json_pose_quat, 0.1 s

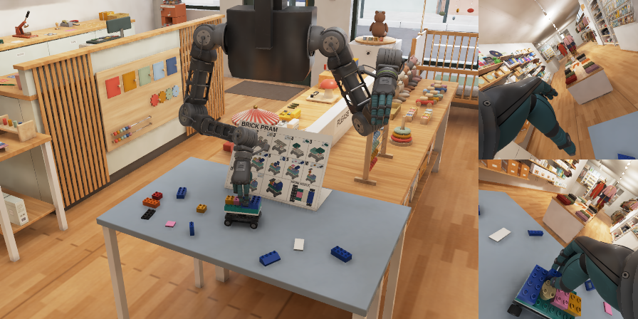R 414 13 118, 1 5 -100, 100 7 2, 14, tips 15 30 124, 24 59 126, 6 59 125, -10 43 55. L 449 437 466, 34 -1 -94, -94 0 -34, 96, tips 15 12 123, 21 -106 124, 4 -106 125, -13 -107 122. Base. Camera 1817 449 959, -86 -28 -42, -30 95 -2
{"right": {"position": [0.414, 0.013, 0.118], "rotation": [0.011, -0.681, -0.732, -0.022], "gripper": 0.014, "thumb": [0.015, 0.030, 0.124], "index": [0.024, 0.059, 0.126], "middle": [0.006, 0.059, 0.125], "ring": [-0.010, 0.043, 0.055]}, "left": {"position": [0.449, 0.437, 0.466], "rotation": [0.120, -0.696, 0.697, -0.126], "gripper": 0.096, "thumb": [0.015, 0.012, 0.123], "index": [0.021, -0.106, 0.124], "middle": [0.004, -0.106, 0.125], "ring": [-0.013, -0.107, 0.122]}, "base": [0.000, 0.000, 0.000]}

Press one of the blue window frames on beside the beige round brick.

{"right": {"position": [0.413, 0.012, 0.119], "gripper": 0.028, "thumb": [0.015, 0.021, 0.124], "index": [0.024, 0.071, 0.126], "middle": [0.006, 0.070, 0.125], "ring": [-0.010, 0.042, 0.058]}, "left": {"position": [0.449, 0.437, 0.467]}}
